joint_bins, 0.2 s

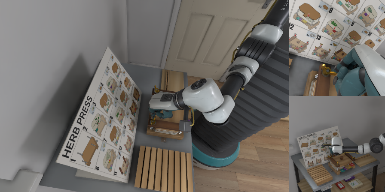R joints 38 -6 50 -42 -80 78, 597 -266 120, 1 0 -100, 34 -94 1, 0, tips 21 44 80, 16 56 127, 7 44 74, -10 41 66, -22 39 60. Torso joints 460. Base. Camera 841 -141 608, -46 -37 -80, -70 71 8

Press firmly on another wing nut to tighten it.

129 128 127 127 128 129 0 128 128 128 129 125 127 128 128 128 128 128 128 128 128 128 128 128 128 128
